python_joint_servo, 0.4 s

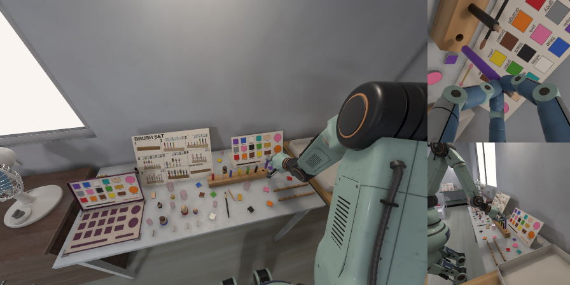R joints 31 24 127 -47 -35 23, 497 -207 149, 76 -3 -65, 65 2 76, 2, tips 0 -4 145, 11 3 146, -10 3 146. Torso joints 255. Base. Camera 56 193 730, 73 -15 -67, -20 -98 0
arm.servo_j([0.542, 0.418, 2.210, -0.817, -0.611, 0.393])
arm.gripper.move(0.002)
arm.move_thumb(0.000, -0.004, 0.145)
arm.move_index(0.011, 0.003, 0.146)
arm.move_middle(-0.010, 0.003, 0.146)
torso.move(0.255)
base.move(0.000, 0.000, 0.000)

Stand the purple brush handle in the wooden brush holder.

arm.servo_j([0.554, 0.458, 2.207, -0.820, -0.670, 0.397])
arm.gripper.move(0.000)
arm.move_thumb(0.000, 0.000, 0.142)
arm.move_index(-0.001, 0.000, 0.140)
arm.move_middle(0.001, 0.000, 0.140)
